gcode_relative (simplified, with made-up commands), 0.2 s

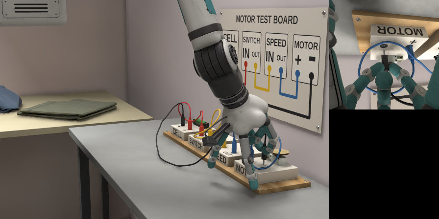R 536 -362 82, 55 15 -82, 56 66 50, 80, tips 0 -107 138, 111 -36 129, 8 14 147, 12 -17 93, -7 -2 142. Base. Camera -40 -1259 383, 35 92 -20, 93 -36 -1

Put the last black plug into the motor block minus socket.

G91 G1 X0.0 Y0.0 Z0.0 A0.0 B0.0 C0.0 S64.8
